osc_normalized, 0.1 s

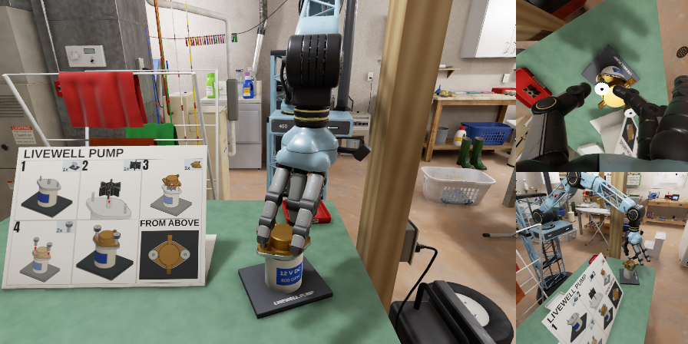R 902 68 1040, 0 0 -100, 95 -32 0, 38, tips 0 -31 176, 30 121 160, 0 29 178, -30 118 162. Base. Camera 1400 73 1316, -92 -18 -36, -19 98 -1

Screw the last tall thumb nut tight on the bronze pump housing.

[-0.013, -0.001, 0.069, 0.010, -0.016, -0.031, 0.39, 0.000, -0.024, 0.000, 0.000, 0.000, 0.000, 0.000, 0.017, 0.000, 0.000, 0.000, 0.000, 0.000, 0.000, 0.000]
